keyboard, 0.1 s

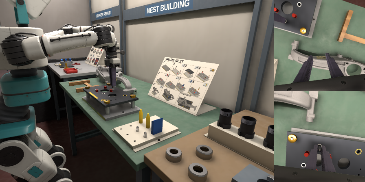R -154 290 1078, 0 100 0, 55 0 -83, 13. L -191 206 1294, 0 100 0, -85 0 52, 44. Base. Camera 384, 0 30 95, 100 0 0

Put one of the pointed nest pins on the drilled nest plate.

R> f2 x13
